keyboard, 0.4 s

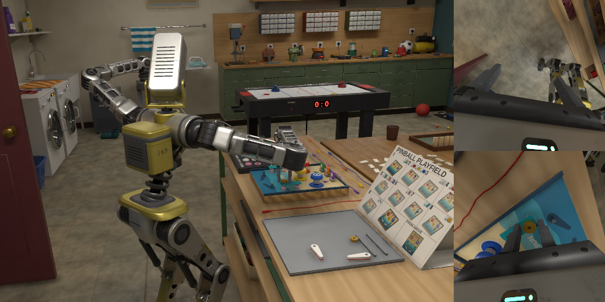R 226 659 1552, 0 100 0, -97 0 22, 34. L -414 389 1955, 0 100 0, 76 0 -66, 110. Base. Camera 748, -1 32 95, 100 3 0

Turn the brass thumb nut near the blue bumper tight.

R> e39 x18
